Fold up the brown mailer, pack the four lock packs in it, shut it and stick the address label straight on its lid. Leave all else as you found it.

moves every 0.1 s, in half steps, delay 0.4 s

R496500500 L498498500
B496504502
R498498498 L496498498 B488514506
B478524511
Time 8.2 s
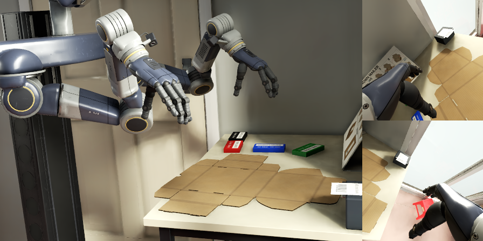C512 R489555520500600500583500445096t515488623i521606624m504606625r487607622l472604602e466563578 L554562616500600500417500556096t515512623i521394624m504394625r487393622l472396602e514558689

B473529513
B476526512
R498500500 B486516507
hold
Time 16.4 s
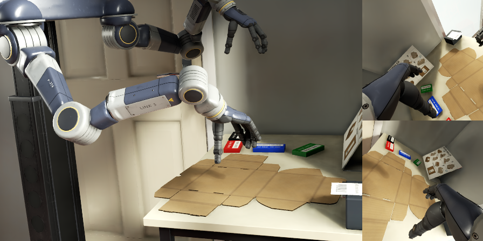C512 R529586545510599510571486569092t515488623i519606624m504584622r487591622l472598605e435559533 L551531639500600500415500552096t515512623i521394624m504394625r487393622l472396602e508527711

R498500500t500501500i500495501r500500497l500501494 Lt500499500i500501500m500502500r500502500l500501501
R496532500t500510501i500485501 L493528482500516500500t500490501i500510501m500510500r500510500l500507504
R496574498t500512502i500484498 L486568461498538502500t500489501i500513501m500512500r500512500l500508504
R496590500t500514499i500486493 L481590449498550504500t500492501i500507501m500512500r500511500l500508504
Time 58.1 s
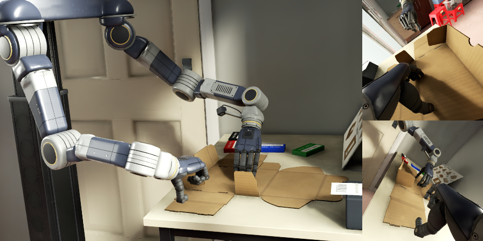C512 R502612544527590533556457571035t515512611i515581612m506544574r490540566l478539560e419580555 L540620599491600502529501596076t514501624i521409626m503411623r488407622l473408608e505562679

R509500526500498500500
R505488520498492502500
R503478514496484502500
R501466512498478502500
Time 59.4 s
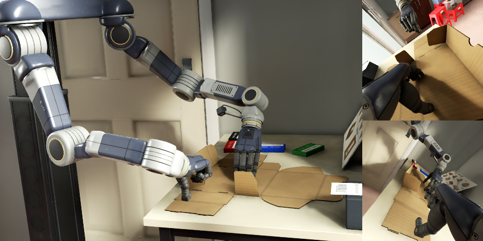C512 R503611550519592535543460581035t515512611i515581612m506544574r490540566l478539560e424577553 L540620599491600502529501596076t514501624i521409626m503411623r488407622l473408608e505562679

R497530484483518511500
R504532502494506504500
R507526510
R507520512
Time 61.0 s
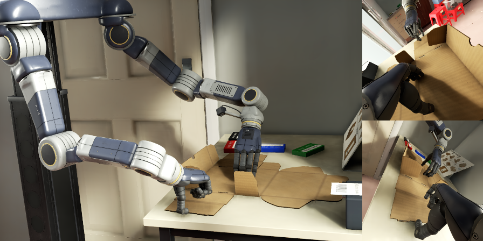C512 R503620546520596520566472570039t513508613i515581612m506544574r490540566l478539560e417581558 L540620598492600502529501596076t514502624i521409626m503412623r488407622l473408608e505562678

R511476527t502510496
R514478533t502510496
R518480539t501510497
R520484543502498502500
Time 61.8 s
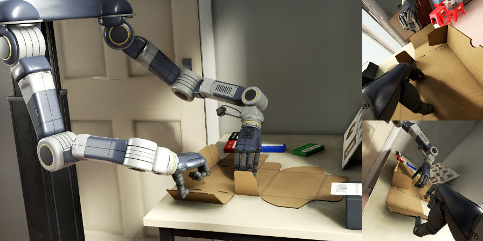C512 R504608550530590531561456566032t517516608i515581612m506544574r490540566l478539560e417582559 L540620599492600501529501596076t513503624i521411626m503413623r488407622l473408608e505562678

Rt497495504
Rt497494504
Rt497494504
Rt498493504
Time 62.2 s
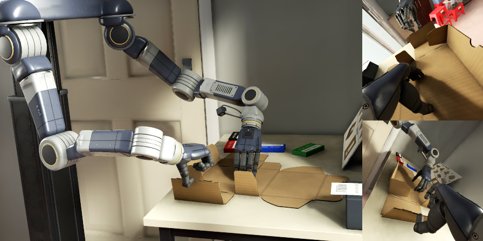C512 R507605555528591531562458567028t517520607i515581612m506544574r490540566l478539560e417582561 L540620599492600502529501596076t513502624i521410626m503412623r488407622l473408608e505562678

Rt498494505
Rt498494505
hold
hold
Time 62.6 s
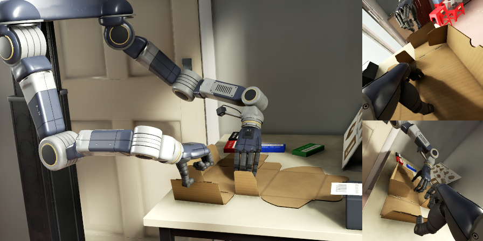C512 R507605555529591531562458566032t515516609i515581612m506544574r490540566l478539560e417582561 L540620599492600502529501596076t513502624i521410626m503412623r488407622l473408608e505562678

hold
Rt499500502
hold
R498516500502496498500t499501502
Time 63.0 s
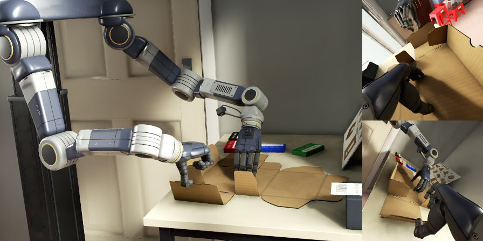C512 R507604555529591530562458566037t515510611i515581612m506544574r490540566l478539560e417582560 L540620599492600502529501596076t513502624i521410626m503412623r488407622l473408608e505562678

R487516485502488498500
R480524471504488498500t500501501
R478536459 L492528502
R480548459t502503500
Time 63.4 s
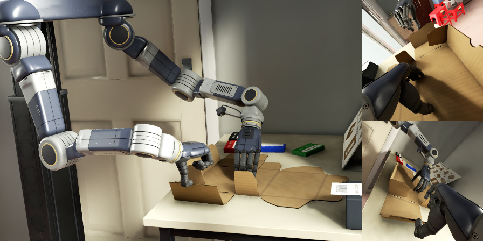C512 R507604555528591530562459567037t515510611i515581612m506544574r490540566l478539560e417582560 L540620599492600502529501596076t513502624i521410626m503412623r488407622l473408608e505562678

R484556471500500500500t501502499
R495550490t501501498
R505528510
R511512521
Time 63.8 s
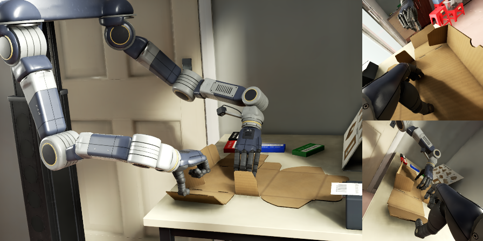C512 R503609549527591532558458570037t514511613i515581612m506544574r490540566l478539560e418581558 L540620599492600502529501596076t514502624i521410626m503412623r488407622l473408608e505562679

R511504525
R509496522500496500500
R505484514498488502500
R501472510496480502500
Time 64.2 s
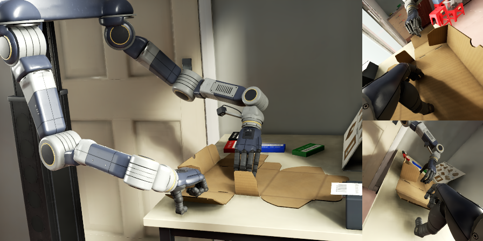C512 R501619546527591533558458570035t515513611i515581612m506544574r490540566l478539560e418581557 L540620599492600502529501596076t514502624i521410626m503412623r488407622l473408608e505562678

R501462512498476502500
R501466512500480500500
R500484506
hold
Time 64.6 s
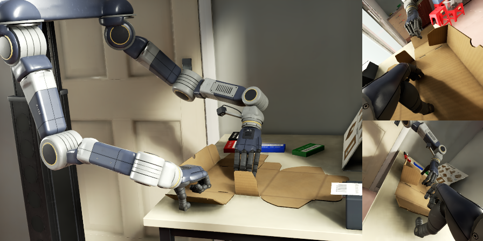C512 R503617551525591533555459573035t515513611i515581612m506544574r490540566l478539560e419581557 L540620599492600502529501596076t514502624i521410626m503412623r488407622l473408608e505562678

hold
hold
hold
hold
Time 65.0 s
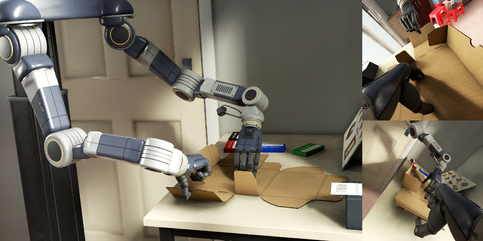C512 R503611553520591535545460580035t515512611i515581612m506544574r490540566l478539560e422578555 L540620599492600502529501596076t514502624i521410626m503412623r488407622l473408608e505562678

R502502498
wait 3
Rt507513503i505493504
Rt509527500
Rt509531498i505492503
Rt508532495i504489501
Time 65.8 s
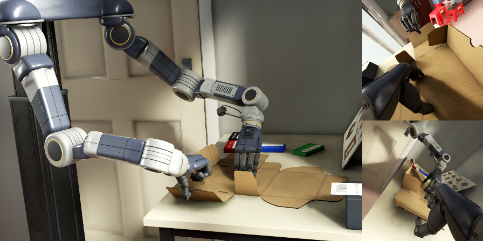C512 R503611553520591535545459580035t515512611i515581612m506544574r490540566l478539560e423578554 L540620599492600502529501596076t514502624i521410626m503412623r488407622l473408608e505562678

Rt507531491i503489500
Rt506531489i501489499
Rt505531488i500488497
Rt504531487i499488497
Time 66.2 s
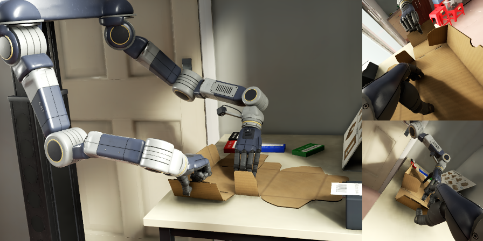C512 R503611553520591535545460580009t523535612i520574616m506544574r490540566l478539560e423578554 L540620599492600502529501596076t514502624i521410626m503413623r488407622l473408608e505562678

Rt504531487i499489497
Rt504532486i499489496
Ri498488495
Rt498515494
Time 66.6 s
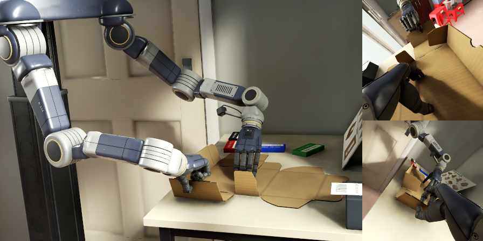C512 R503611551520592534545460580000t524542617i522559614m506548578r490540566l478539560e423578554 L540620599492600502529501596076t514502624i521411626m503413623r488407622l473408608e505562678

Rt501514493
Rt501517492
Rt502524487
R504500500500500502500t502530482
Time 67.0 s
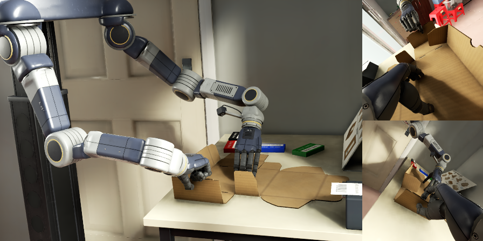C512 R503611552520592535545460580000t524549620i521562617m506544575r490540566l478539560e423578554 L540620599492600502529501596076t514502624i521410626m503413623r488407622l473408608e505562678

R498500496488498507500t502531481
R494500494477494511500
R500504506471496516500
R509506522467500518500
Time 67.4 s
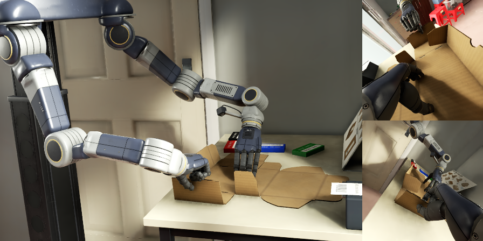C512 R502611552520592535545460580000t522548621i518561618m506544575r490540566l478539560e423578554 L540620599492600502529501596076t514502624i521410626m503413623r488407622l473408608e505562678

R514506533461500520500
R516510539459500522500
R516516539459500522500
R516520535461500522500
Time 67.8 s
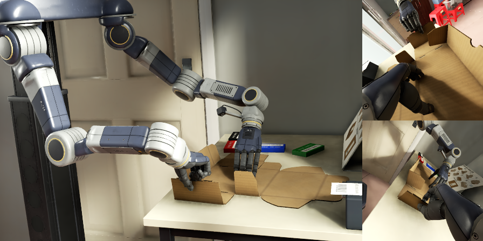C512 R502611552510598518545479587000t520550621i518562618m506544575r490540566l478539560e423578554 L540620599492600502529501596076t514502624i521410626m503413623r488407622l473408608e505562678

R511522527465502520500
R507522518469502516500
R503520510479500511500
R500516504488500507500
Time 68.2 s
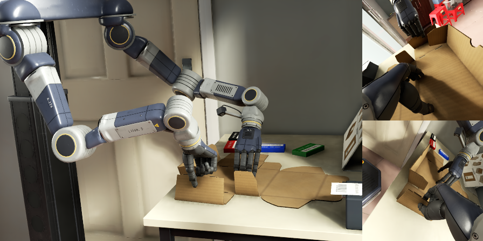C512 R505611558494599488545513588000t520552620i517564618m506544575r490540566l478539560e427577556 L540620599492600502529501596076t514502624i521410626m503412623r488407622l473408608e505562678

hold
R496508496
R493500488508500496500
R491488482516500493500
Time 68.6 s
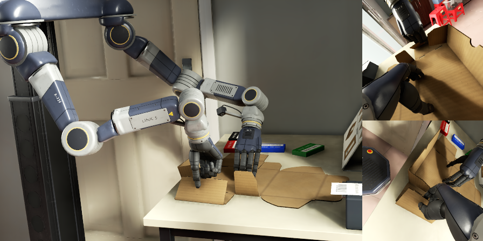C512 R506613562484594469543534583000t520553619i517566619m506544575r490540566l478539560e433574557 L540620599492600502529501596076t514502624i521410626m503412623r488407622l473408608e505562678

R491474482518500493500
R493460490514500493500
R500452504508502496500
R507450516
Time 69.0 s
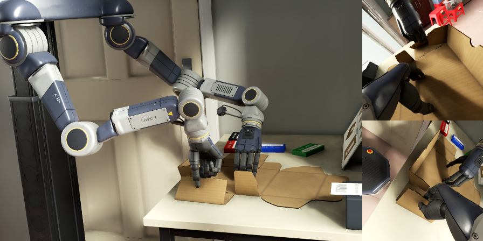C512 R506613561486595472544531584000t520553619i517566619m506544575r490540566l478539560e432574557 L540620599492600502529501596076t514502624i521410626m503412623r488407622l473408608e505562678

R509458522
R509470522
R502484506506500498500
R493500488512500493500
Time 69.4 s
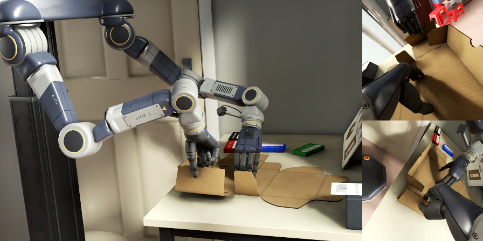C512 R505604560490597480545522586000t520553619i517565619m506544575r490540566l478539560e431574556 L540620599492600502530501596076t514502624i521410626m504413623r488407622l473408608e505562678

R484516469520500491500
R478528457525500487500
R478536455527500485500
R482536461525500487500
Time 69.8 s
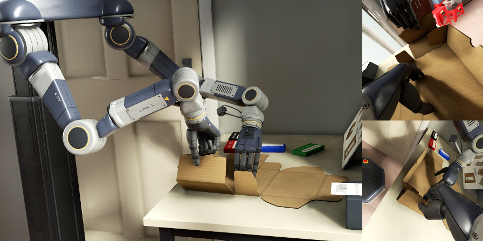C512 R507598562491598483545519587000t520553619i517565619m506544575r490540566l478539560e434573556 L540620599492600502529501596076t514502624i521410626m504412623r488407622l473408608e505562678

R489522479516500493500
R496508492506500498500
hold
hold
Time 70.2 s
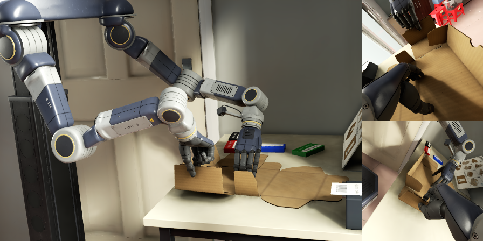C512 R503604555501600501546498589000t520553620i517565618m506544575r490540566l478539560e427576555 L540620599492600502530501596076t514502624i521410626m504413623r488407622l473408608e505562678

Rt505519488i502484494 L492484502
R500494502t502507497i501494499 L492438504e513482515
R498464502t500500501i500500502 L496404504t500499500e517472523
R498432502t499499501i500501505 L491402513500498500500t500501500e513474525
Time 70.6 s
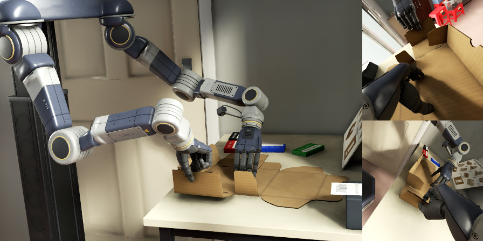C512 R502606553503600506546493588000t520553620i517564618m506544575r490540566l478539560e425577554 L540620599492600502529501596076t514502624i521410626m504412623r488407622l473408608e505562678

R505428510t499499500i499500505 L486420533498492498500e496488538
R515440521t498483505i499507503 L483444553498486498500e475502555
R532462538498502502500t496457505i499508497m500500498r500500498l501500498 L476468573498480498500e451520569
R547482554496504502500t496456502i498523501m500499500r501500500l501500500 L471482590496474496500e426532576
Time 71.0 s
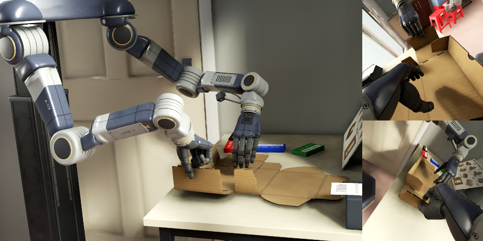C512 R502601553503600506546493589000t520550621i517565620m506544575r490540566l478539560e426577554 L539606599491600503530500596074t515497624i521409626m504409625r488407622l473408608e507559682

R558496567496504502500t497467498i499521502r500500501 L469490598496472494500
R562504573496504502500i499516503m500500501r500500501l500500501 L467492600496472494500
R564506575496506500500t499494499 L465492598496474496500
R564508571496506500500 L465494596498474496500e394528533
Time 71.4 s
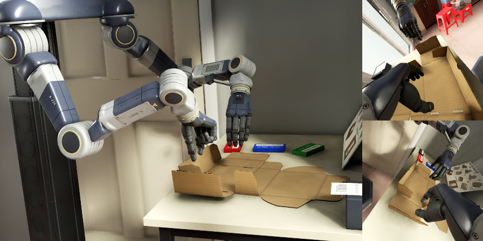C512 R508590559502600505547494588018t517525627i516572622m506544574r490540565l479539559e432573553 L535595613493600500517501599075t515498624i521409626m504409625r488407622l473408608e501559694

R555518563498504500500 L465500592500472496500e393524520
R545530552498504500500 L464506582500474496500e395532491
R528534533 L471508558502480498500e418560424
R511532513 L476512533502486500500e449572370
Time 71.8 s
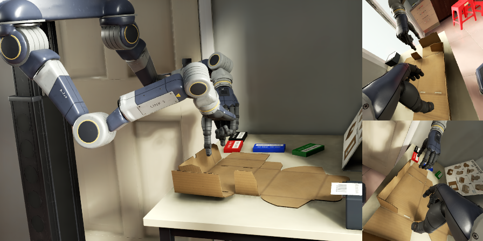C512 R522590576500600502550498587051t515502624i515592625m506544574r490540566l479539560e440569557 L528593635498600495496505600075t515498624i521409626m504409625r488407622l473408608e478568707

R504534504 L475516523504488502500e465554370
R504534504 L475516523504488504500e477532395
R502540506 L473520529504486502500e477520397
R500562506 L462532538506480502500
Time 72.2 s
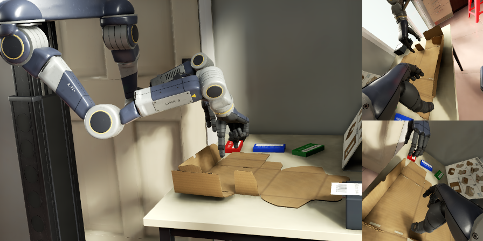C512 R531596586499600500552500586051t515501624i515592625m506544574r490540566l479539560e447565562 L522594650503600494477507597075t515498624i521409626m504409625r488407622l473408608e455578702

R498578502 L456534538506478504500
R498566498 L469522520504488504500
R498548498 L488508505
R498540500498500498500
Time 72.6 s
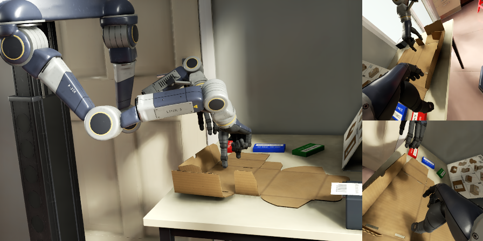C512 R532606586500600501552500585051t515501624i515592625m506544574r490540566l479539560e446566563 L517598657503600496466505594075t515498624i521409626m504409625r488407622l473408608e448586675

R496532500
R494524498 L498500500500500500500
Rt499503500
hold
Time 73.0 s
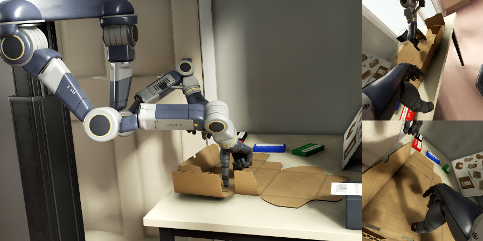C512 R532619586500600501552500585051t515501624i515592625m506544574r490540566l479539560e445567564 L512602661501600498458502591075t515498624i521409626m504409625r488407622l473408608e444586658

Rt499504500
Li500499500
Rt498505501 Lt500502500i499497500m500508499r500503500
Lt500507500i497492500m501527489r500520495l501511503
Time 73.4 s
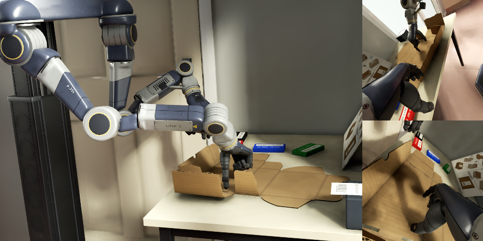C512 R533620587501600500552499585053t516500624i515592625m506544574r490540566l479539560e446566565 L512602661501600498458502591075t515498624i521409626m504409625r488407622l473408608e444586658

Rt497505501i499500501 Lt500511500i495488499m502544466r501544477l504536497
Lt500512499i495489498m502538454r502548454l507553473
Rt497506501 Lm502520462r502531451l504541452
Ri499500500 Lm501505481r501510468l502517457
Lm500501494l499500476
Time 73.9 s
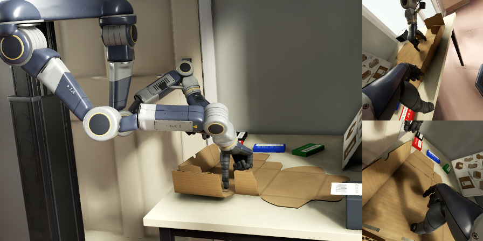C512 R533620587501600500552499585053t516500624i516592625m506544574r490540566l479539560e446566565 L512602661501600498459502591074t515501624i520405626m504419623r488413621l473410609e444586658

Rt497506500 Lr500499497l500499494
Rt497507500i499500499 L500506500m500500499r500500498l501500498
L502526500l501500498
L506544502e491496486
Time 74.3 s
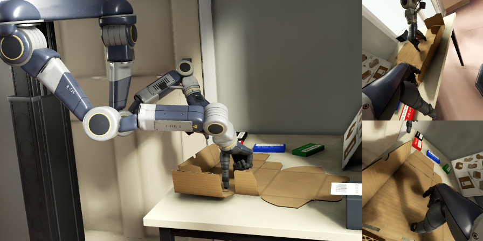C512 R533620587501600500552499585052t516500625i515592626m506544574r490540566l479539560e446567565 L512602661501600498458502591071t515512623i515395624m506456576r490460570l479463568e444586658

Rt497508500 L506548502500502500500e490498493
L506548504l500499499e492498492
L506548504l500499500e492498494
L504542502
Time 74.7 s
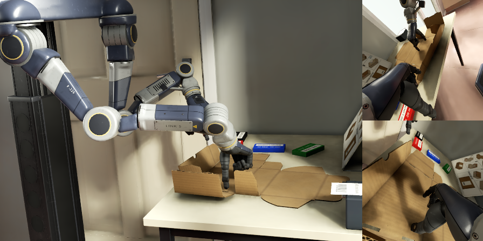C512 R532620587501600500552500585052t516500624i515592625m506544574r490540566l479539560e446566565 L512604661501600498458502591072t515512623i515395624m506456574r490460566l479462561e444586657

Rt496509501i499498501 L502524502500502500500
hold
hold
hold
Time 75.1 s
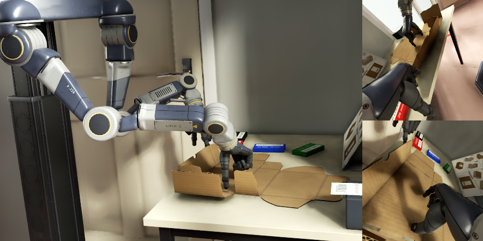C512 R532620587501600500552500585053t515500624i515593625m506544574r490540566l479539560e446566565 L513615662501600498459502591072t515512623i515395624m506456574r490460566l479461559e441586655

Rt496510500i500498500
hold
hold
hold
hold
